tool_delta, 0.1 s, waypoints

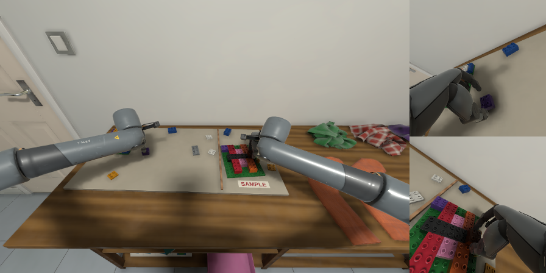R 215 445 466, -1 100 1, 17 -1 98, 17, tips 15 22 123, 25 67 125, 6 45 63, -14 43 56. L -289 442 504, 0 100 0, 46 0 -89, 27, tips 17 -16 124, 26 -76 125, 6 -44 75, -13 -40 67. Base. Head 3 38. Camera 506, 0 61 79, 100 0 0

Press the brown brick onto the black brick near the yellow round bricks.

R500500497500500499505t501496500i501506500m500500502r500499502 L500500499500500500499t500499499i501501500m500500500r500500499 B500500500 E497500
